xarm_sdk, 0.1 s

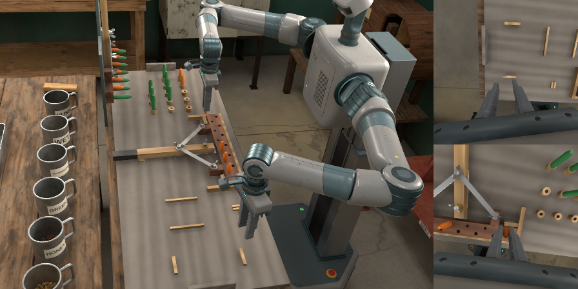R 496 -159 122, 0 0 -100, -1 -100 0, 15. L 517 514 180, 0 -1 -100, 19 -98 1, 34. Base. Camera 861 1321 1204, -21 -74 -64, -97 21 8
right.set_servo_cartesian([495.7, -158.6, 121.9, 179.8, 0.1, -0.3])
right.set_gripper_position(102)
left.set_servo_cartesian([517.2, 513.8, 179.7, 179.7, 0.1, 10.9])
left.set_gripper_position(227)
base.move(0.0, 0.0, 0.0)

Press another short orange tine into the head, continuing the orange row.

right.set_servo_cartesian([482.7, -93.9, 122.2, 180.0, 0.0, -0.2])
right.set_gripper_position(2)
left.set_servo_cartesian([517.1, 514.0, 180.0, 179.7, 0.0, 10.9])
base.move(0.1, 0.1, 0.0)
